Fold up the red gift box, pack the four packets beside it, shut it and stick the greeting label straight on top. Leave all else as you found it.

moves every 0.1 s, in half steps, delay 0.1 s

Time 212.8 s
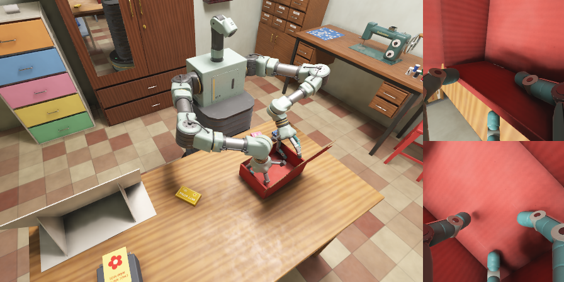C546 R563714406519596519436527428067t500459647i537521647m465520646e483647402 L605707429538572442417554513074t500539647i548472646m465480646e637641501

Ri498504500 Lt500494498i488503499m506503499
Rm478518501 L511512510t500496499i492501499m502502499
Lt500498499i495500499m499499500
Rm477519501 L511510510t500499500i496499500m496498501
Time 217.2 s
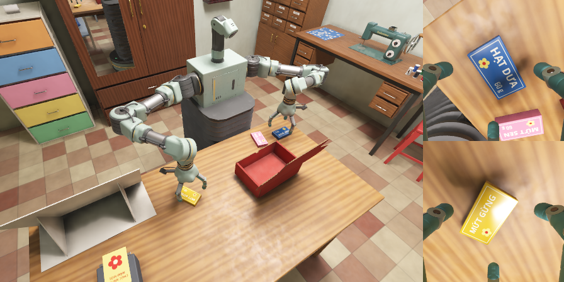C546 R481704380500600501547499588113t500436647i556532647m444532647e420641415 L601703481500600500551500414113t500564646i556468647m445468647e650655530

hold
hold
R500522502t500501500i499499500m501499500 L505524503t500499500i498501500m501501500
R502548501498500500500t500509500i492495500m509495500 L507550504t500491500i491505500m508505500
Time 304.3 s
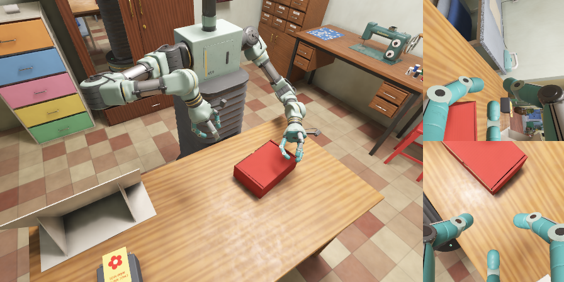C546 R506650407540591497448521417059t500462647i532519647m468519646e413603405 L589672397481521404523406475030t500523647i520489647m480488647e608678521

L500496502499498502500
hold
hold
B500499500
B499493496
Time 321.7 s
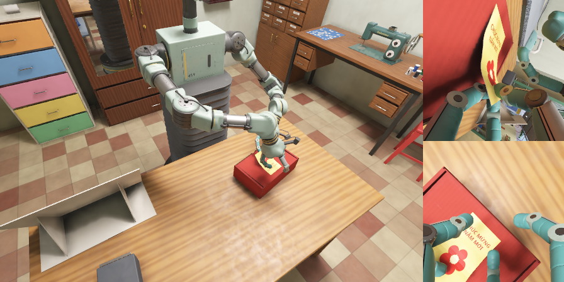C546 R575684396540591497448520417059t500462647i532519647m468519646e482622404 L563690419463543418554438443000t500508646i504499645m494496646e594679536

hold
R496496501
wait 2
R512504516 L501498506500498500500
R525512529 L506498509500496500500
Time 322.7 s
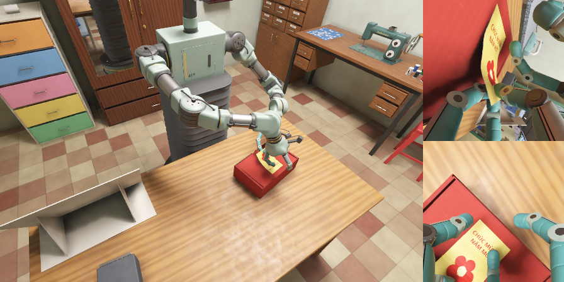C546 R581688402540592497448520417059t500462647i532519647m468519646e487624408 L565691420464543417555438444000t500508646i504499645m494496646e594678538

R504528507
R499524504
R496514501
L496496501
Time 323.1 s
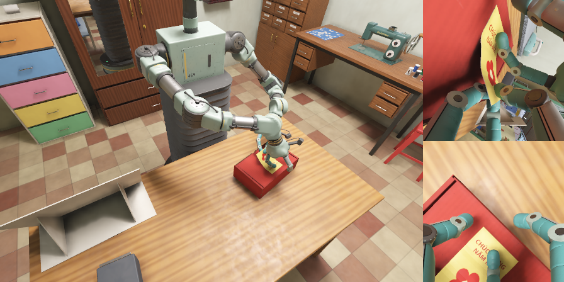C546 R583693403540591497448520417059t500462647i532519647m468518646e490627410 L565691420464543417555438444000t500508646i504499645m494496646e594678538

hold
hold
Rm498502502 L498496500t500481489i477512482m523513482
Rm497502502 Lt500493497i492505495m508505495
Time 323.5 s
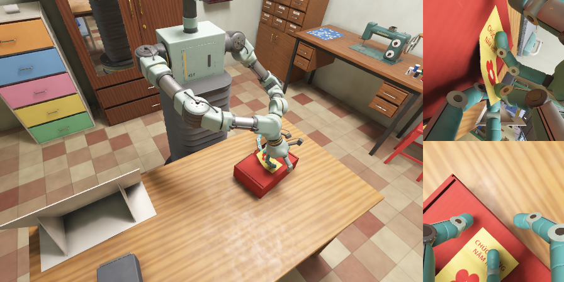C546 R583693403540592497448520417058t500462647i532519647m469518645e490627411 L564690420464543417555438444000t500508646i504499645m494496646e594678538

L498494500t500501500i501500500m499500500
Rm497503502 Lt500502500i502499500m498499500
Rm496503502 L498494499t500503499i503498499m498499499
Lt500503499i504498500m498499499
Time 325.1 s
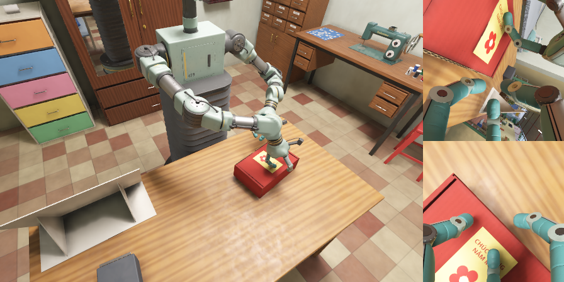C546 R583693403540592497448520417058t500462647i532519647m469518646e490627411 L564684440465543417555438444023t500519646i517490646m483490646e596673555

Rm492506502 L574464581e545374590
Rm491505502 L557470561
Rm491505502 L533480536
hold
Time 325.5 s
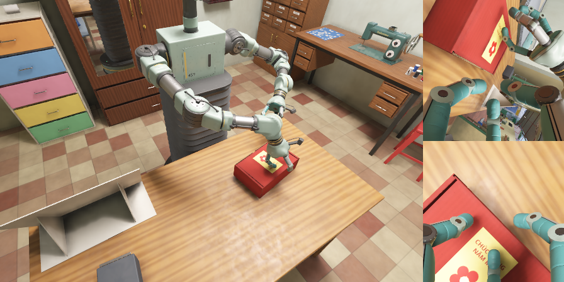C546 R583693404540592497448520417059t500462647i532519647m469519646e490627411 L576679454464543417555438444022t500519646i516490646m483490646e603653571

hold
Rm490506502 L498498500
L498498500
hold
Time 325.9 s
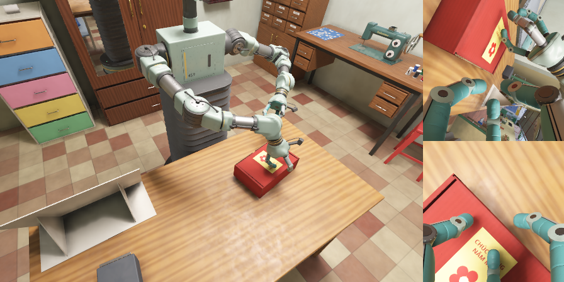C546 R583693403540592497448520417059t500462647i532519647m468518646e490627411 L578678455464543417555438444022t500519646i516490646m483490646e604649574

hold
R494490501m490506502
R491478506
R472476531m490506502
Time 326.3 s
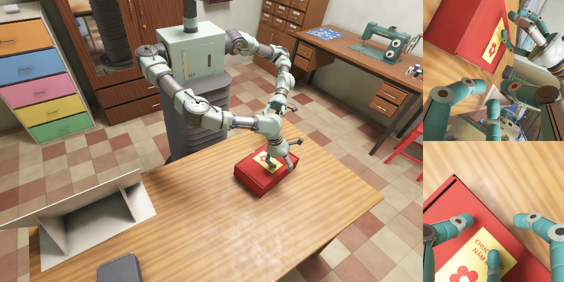C546 R583692403540592497448520417060t500462647i532519647m466520647e490627411 L578678455464543417555438444022t500519646i516490646m483490646e604649574

R455486555500502498500
R455502555m505497499
R471514535m508495499
R489518513
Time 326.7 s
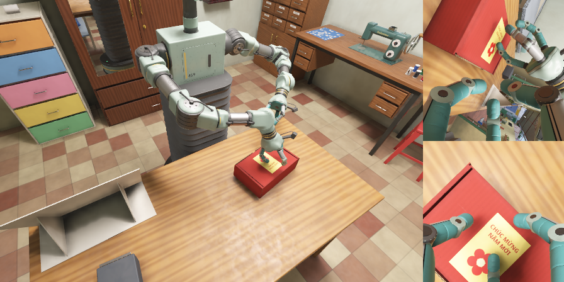C546 R578691410541591496447520418064t500462647i532519647m461523648e485625406 L577678455464543417555438444022t500519646i516490646m483490646e604649574

R497518503m504497499
hold
hold
hold
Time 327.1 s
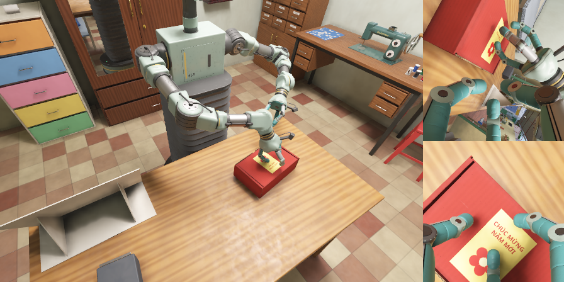C546 R577693411540591496447520418058t500462647i532519647m469518646e484626406 L578678455464543417555438444022t500519646i516490646m483490646e604649574

R499500502
R500488502m498501501
R496476507
R474474531m497501502
R451482554m499501501
R451502554
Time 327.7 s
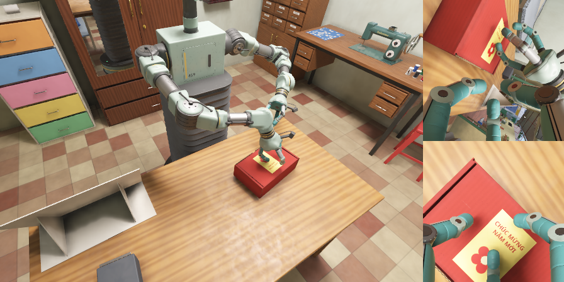C546 R577691412541591496447520418060t500462647i532519647m467519647e483625406 L578678454464543417555438444022t500519646i516490646m483490646e604649574

R469516534m501500499
R488520511
R499518502
R500510500
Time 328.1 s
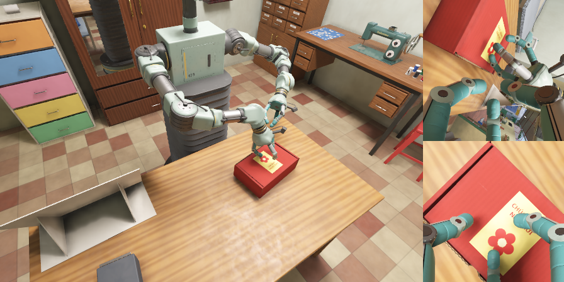C546 R570693419541591496447520418060t500462647i532519647m467519647e480625403 L577678455464543417555438444022t500519646i516490646m483490646e604649574

hold
hold
hold
R498502500m497501502
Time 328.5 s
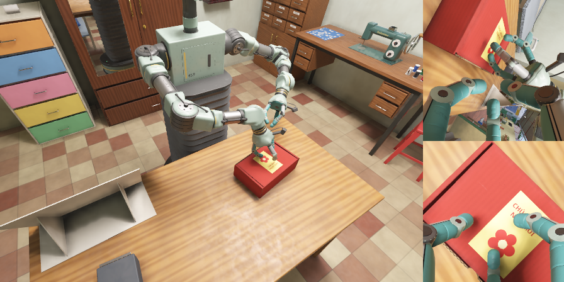C546 R571694419540591496447520418058t500462647i532519647m470518646e480626404 L578678455464543417555438444022t500519646i516490646m483490646e604649574

hold
Rm496502502
hold
Rm495502502
hold
R498490500t500492500i507504500m487507502 L501494504t500509500i508496500m492496500
R498466500t500484500i514508500m477512501 L506486507t500517500i515491500m485492500
R477442489t500483500i515509500m472515500 L511478514t500521500i518489500m482490500
R442424470m475514498 L516470517t500514500
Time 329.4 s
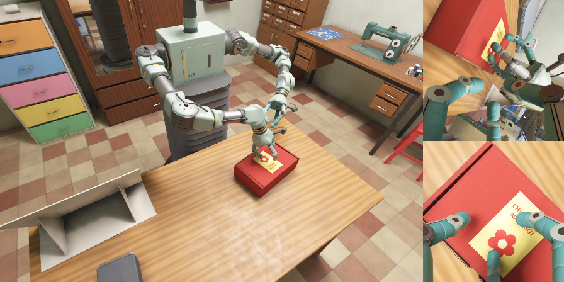C546 R571692419540591496447520418072t500455647i538522647m462522647e480625404 L578678455464543417555438444037t500527647i522487646m477487647e604648574

R404420448m496503499 L517466521
R376424434m506497500 L519464520
R364430427m509495500 L520464522i501500500
R361432423m506497500 L521466522
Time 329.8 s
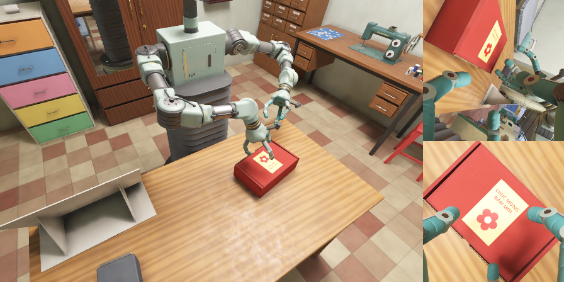C546 R559680412541591496447520418101t500444647i548528647m445531647e467616397 L581673458464543417555438444066t500541647i535479646m465480647e605642577

R374440433 L521468520
R397450446 L519472518
R430466465 L511478514
R461480480
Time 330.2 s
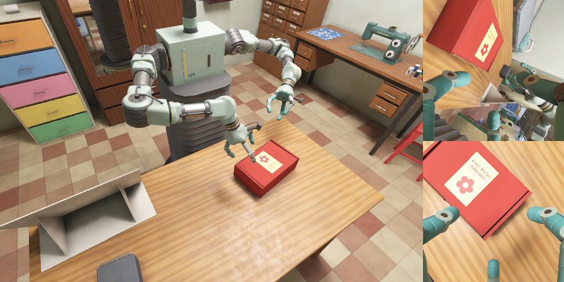C546 R538670400541591496447520418097t500444647i548528647m451528647e444609391 L585668461464543417555438444066t500541647i536479646m464480647e604640580

L501494504
hold
hold
hold
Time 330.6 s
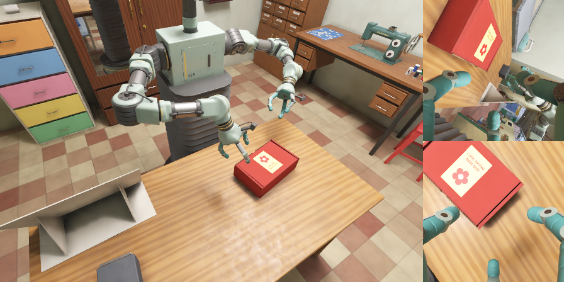C546 R533668397541591496447520417097t500444647i548528647m451528647e440608391 L586667462464543417555438444066t500541647i536479646m464480647e603640581

hold
hold
hold
L494496501
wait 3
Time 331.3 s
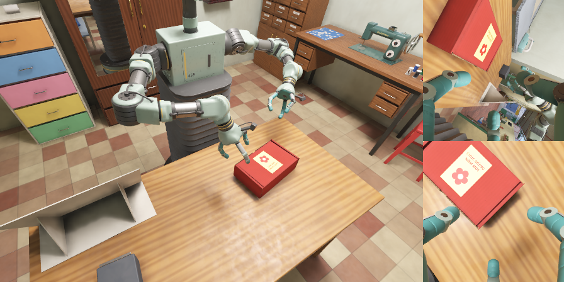C546 R533668397541591496447520418097t500444647i548528647m451528647e440608391 L586667462464543417555438444066t500541647i536479646m464480647e603640581

hold
hold
hold
hold
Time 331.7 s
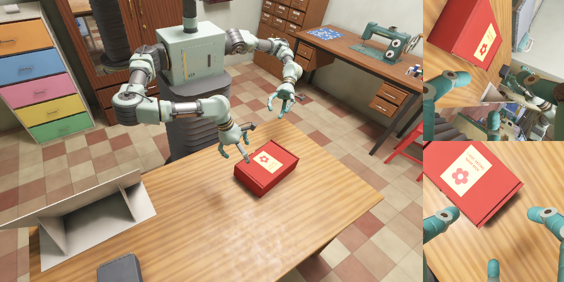C546 R533668397541591496447520418097t500444647i548528647m451528647e440608391 L586667462464543417555438444066t500541647i536479646m464480647e603640581

hold
hold
hold
hold
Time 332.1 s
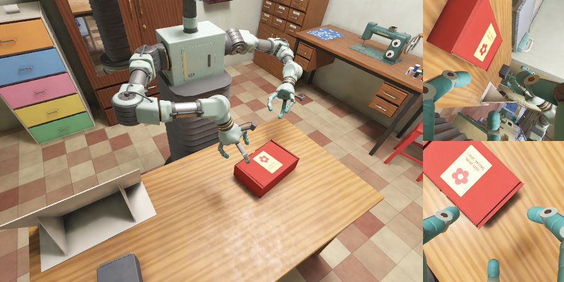C546 R533668397541591496447520418097t500444647i548528647m451528647e440608391 L586667462464543417555438444066t500541647i536479646m464480647e603640581

done
